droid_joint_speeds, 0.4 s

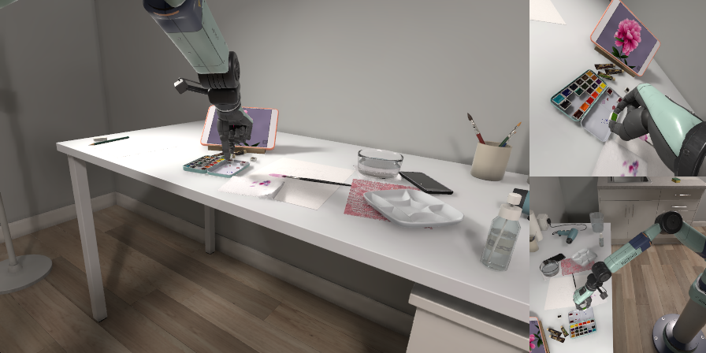R joints -31 62 40 65 -43 29 7, 451 610 795, 0 0 -100, 39 92 0, 6, tips 15 31 124, 16 61 125, 7 44 64, -9 41 57, -21 40 52. Camera 390 -219 1019, 18 93 -33, 98 -17 4

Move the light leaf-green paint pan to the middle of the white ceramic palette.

[0.23, -0.02, 0.05, 0.00, 0.06, 0.04, -0.13, 1.00, 0.000, 0.000, 0.000, 0.000, 0.000, 0.000, 0.000, 0.003, -0.001, -0.001, 0.003, -0.002, -0.001, 0.002, -0.003]
